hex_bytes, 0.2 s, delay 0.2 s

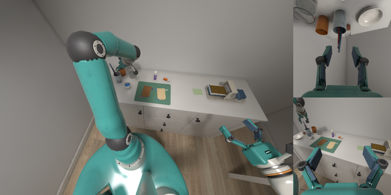R 343 379 125, -24 14 96, 97 -2 24, 96. L -192 480 573, -53 75 39, -59 0 -81, 50. Camera 691, 0 84 55, 100 0 0

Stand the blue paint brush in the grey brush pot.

8008008008008008000008008008008008008007B0
